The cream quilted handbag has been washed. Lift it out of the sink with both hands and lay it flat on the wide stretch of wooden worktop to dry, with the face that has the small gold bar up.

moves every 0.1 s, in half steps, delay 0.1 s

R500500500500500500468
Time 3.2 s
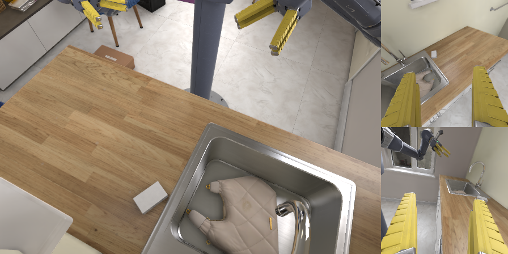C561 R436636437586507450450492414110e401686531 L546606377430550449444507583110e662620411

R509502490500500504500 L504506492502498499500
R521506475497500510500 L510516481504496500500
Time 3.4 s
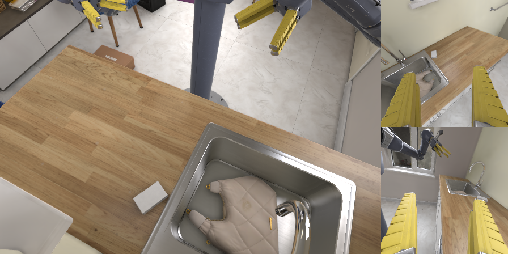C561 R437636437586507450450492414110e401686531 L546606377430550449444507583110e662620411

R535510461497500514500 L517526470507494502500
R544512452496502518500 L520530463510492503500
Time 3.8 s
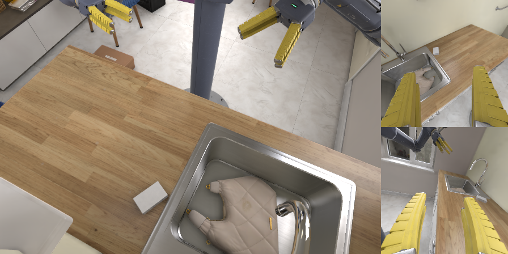C561 R445638428585516449452484414079e399685524 L550612370432552448440501580110e664622414

R567518423494502530500e495490412 L531550441516488503500
R570518420494502530500e497484405 L533550441516488503500
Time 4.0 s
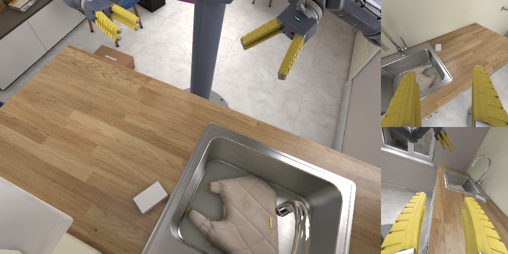C561 R452640420582524449453477415079e398684516 L553618364434554449436495577110e665624417

R570518420494502530500e500480402 L533552441516486503500
R570518420492502531500e505478400 L533552441516486503500
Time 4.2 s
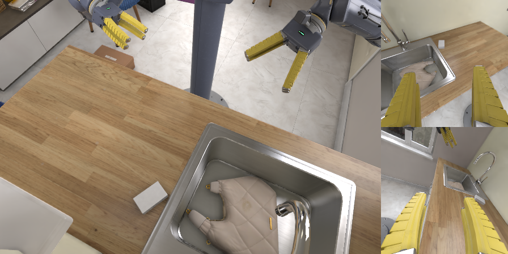C561 R459642411579532448456470415079e397682506 L557623357435557449433490574110e666625418

R572518419493502533500e512474395 L533552439516486503500
R572518418493504533500e518472393 L533552439516486503500
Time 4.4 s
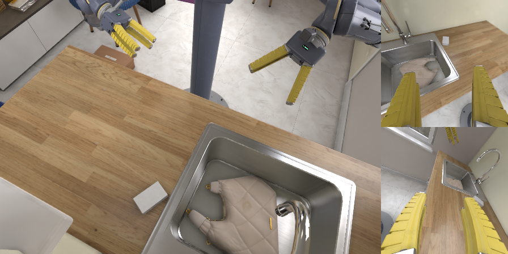C561 R467644402575539447460463416079e398680495 L560629350437560450430485569110e666627419

R570518418494504530500e525470395 L533550439514486503500
R570520420494502530500e532468396 L533550439514486503500
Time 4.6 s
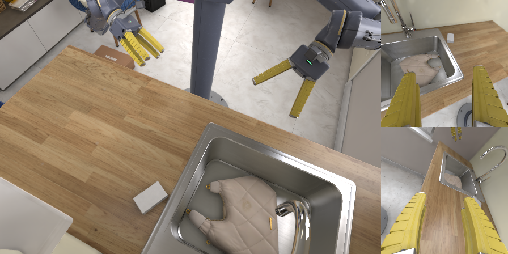C561 R477646391568548444465455418079e401675478 L565636342440562450426479564110e665630419

R570520420494502530500e537466401 L533552439516486503500
R572522419494502530500e545466404 L534552438516486503500
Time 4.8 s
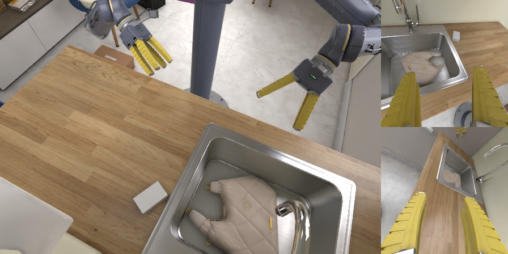C561 R483648385564552444469451419079e403674472 L567640337441564451424475560110e665631419

R573524421494502530500e551466408 L534552438516486503500
R572526424494502530500e542452412 L533552439516486503500
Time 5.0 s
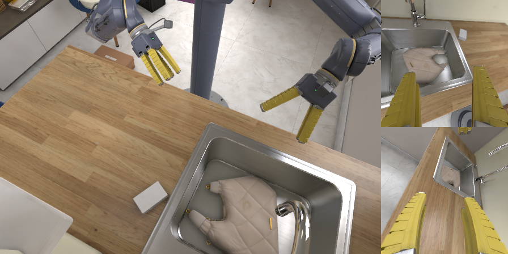C561 R491651376557558442474446420079e408670462 L571646330442566452421471554110e663633417

R571528422493502528500e527430413 L534552436515486501500
R571530422493502526500e523416414 L534554436516484503500
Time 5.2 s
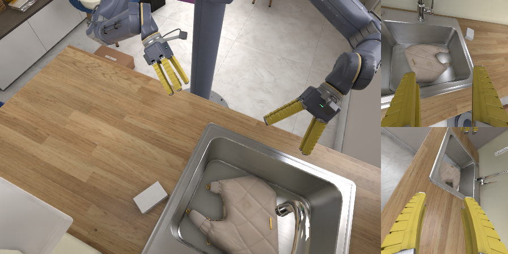C561 R499654368550563441480442421079e413665452 L575652323444569454419466548110e660635416

R572530424495502526500e532410413 L536554435516484503500
R572530424495502527500e545406415 L534554436516486503500
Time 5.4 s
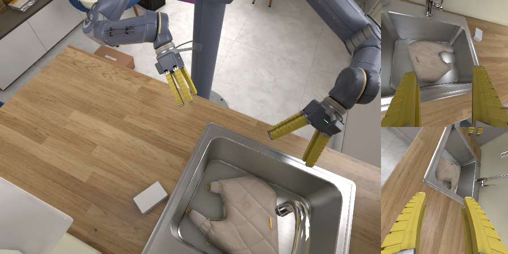C561 R506657359544566439485438423079e415656443 L578658316446571455417462541110e657637413

R568532425495502526500e555406419 L531558439515486501500
R565534429494500524500e563410429 L526560443515486499500
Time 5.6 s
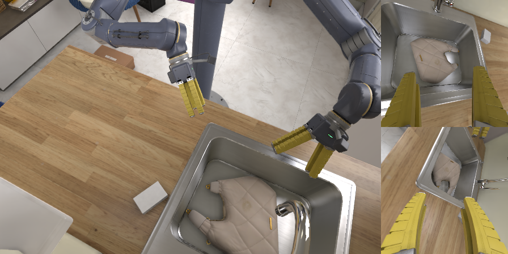C561 R514660351536569437491435424079e420646434 L582664309447573457416459535110e654638410

R560536433497500520500e567418439 L518564451514488497500
R555538437497502516500e572424447 L511572455513490495500
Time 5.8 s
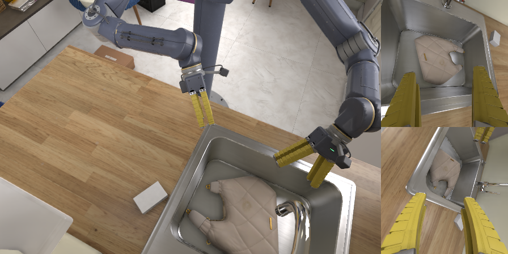C561 R521664343531570436497433426079e427637426 L585671303449576459414457528110e649639407

R547540444496502512500e570438459 L500578461511494494500
R541540449497500510500e570462470 L491582471510496492500
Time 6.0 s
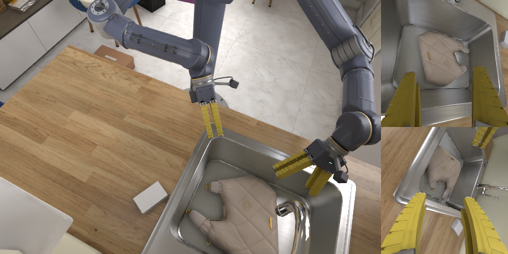C561 R528670335525571434501432427079e439625418 L585681298452579463413457523110e641642401

R536542452499500509500 L485586476509496490500
R533544456e566508488 L482588481508498488500
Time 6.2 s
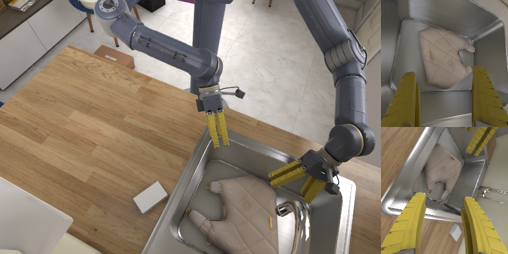C561 R531673331523571434503432427079e443624417 L584688296454581465411459521110e638643400

R530544461500500504500e560502490 L481582484507500489500
R524538467e555500492 L482572487505500490500
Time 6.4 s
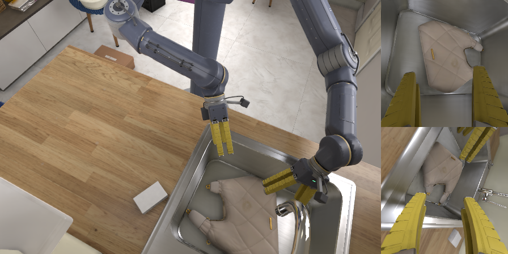C561 R535679326522572434504432427079e453624415 L582700293458585468410462520110e629646396

R522528473499500503500 L486560490505498490500
R517524477 L488548492504498492500
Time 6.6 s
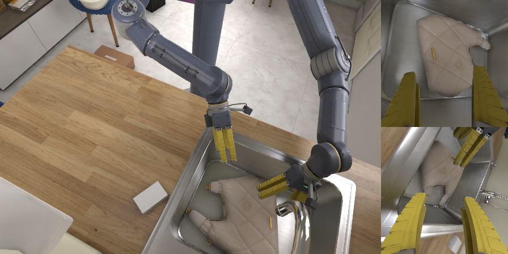C561 R537682323521572434505432427079e456624415 L581705292460586469409464519110e626647395

R511518485 L491530493502500495500
R505508496498500501500 L497514497
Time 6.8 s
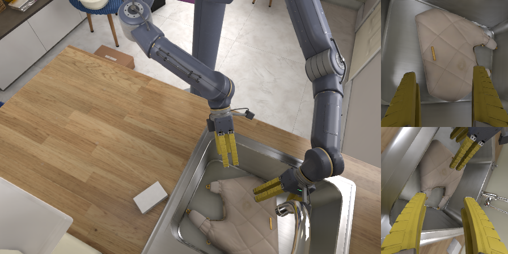C561 R539684321521572434505432427079e460626414 L580710291462587470408466518110e621647393

L500502500
hold
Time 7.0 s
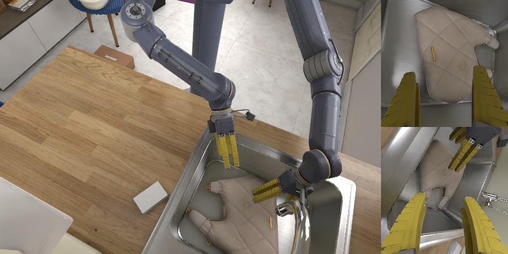C561 R539684321521572433506431428079e462626415 L579711291462588470408467518110e619647392

hold
hold
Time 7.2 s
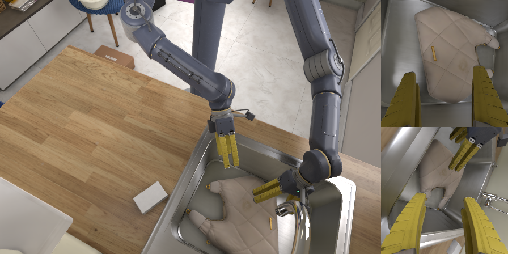C561 R539684321521572433506431428079e462626415 L579711291463588470407467518110e620647392

L497510499
L497522497
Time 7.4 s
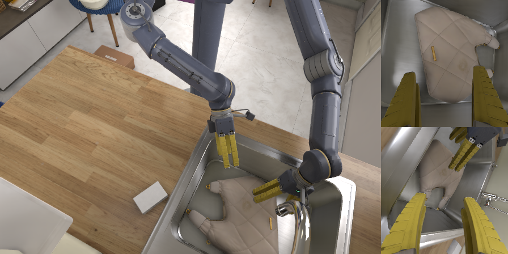C561 R539684321521572433506431428079e462626415 L579711291463588470407467518110e620647392

L494532496
L494538496
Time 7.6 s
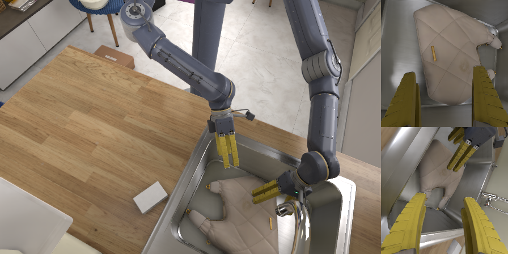C561 R539684321520572433506431428079e462626415 L579714291463588470407467518110e618648392

L492542495
L493542494
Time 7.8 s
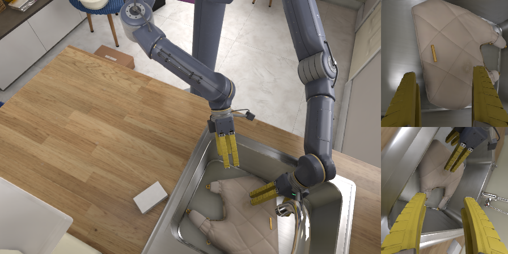C561 R539684321520572433506431428079e462626415 L578718290462588471408467518110e615649391

L494534496
L497524497
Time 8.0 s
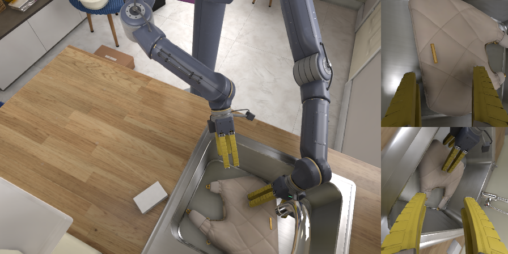C561 R539684321520572433506431428079e462626415 L577724290462588471408466518110e609650390

L499514496
hold
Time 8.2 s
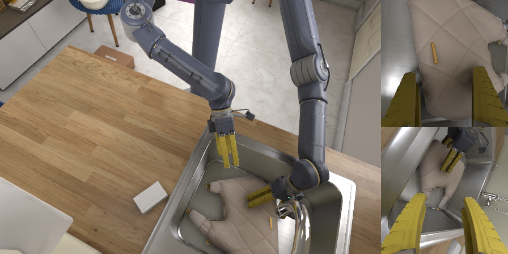C561 R539684321520572433506431428079e462626415 L577724290463588470407467518110e608650390

hold
L500506500
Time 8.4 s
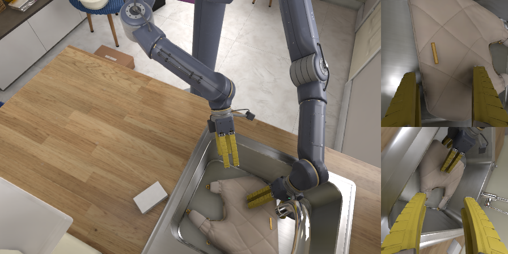C561 R539684321521572433506431428079e462626415 L577725289464588471407467517110e608650390

hold
hold
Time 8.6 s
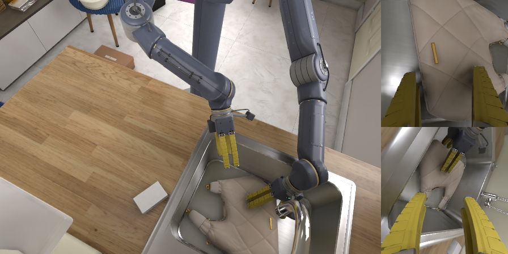C561 R539684321520572433506431428079e462626415 L577725289464588470407468517110e608650390

L500506500499502503460
L500508500499502503460
L500508500499502503460
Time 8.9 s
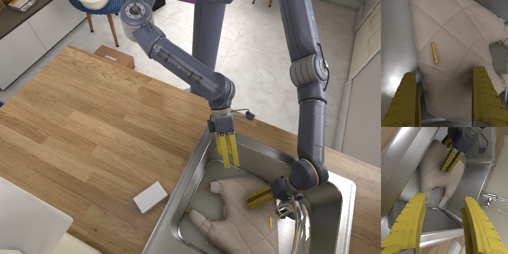C561 R539684321521572433506431428079e461626415 L577725289464588470407467517110e608650390

L498510501
L494510500499502503460
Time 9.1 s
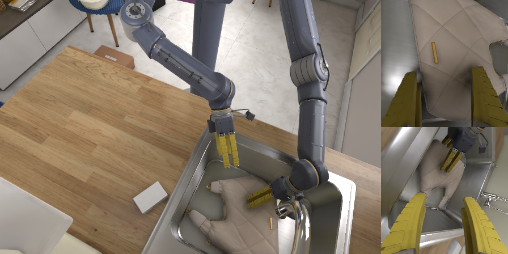C561 R539684321521572433506431428079e462626415 L578725289464588470407468517104e608650390

L494512502499502503490
L499514503499502503490
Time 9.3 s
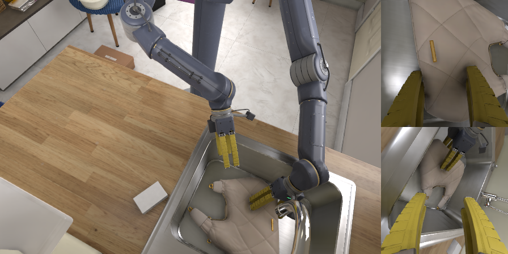C561 R539684321521572433506431428079e462626415 L577725289463588470407467518086e608650390

L501514502500500500490
L499514503501500497490
